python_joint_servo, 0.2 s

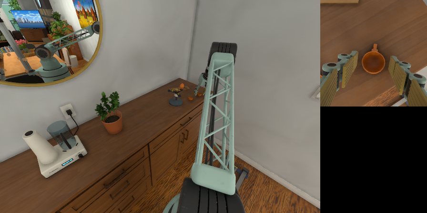R joints 63 67 57 15 38 145, 601 -991 39, 29 -22 -93, -62 -79 -1, 70. Torso joints 250. Camera 42 149 778, 56 -56 -61, -70 -71 0
arm.servo_j([1.094, 1.166, 0.993, 0.258, 0.659, 2.536])
arm.gripper.move(0.070)
torso.move(0.250)

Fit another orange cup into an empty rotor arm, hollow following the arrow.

arm.gripper.move(0.030)
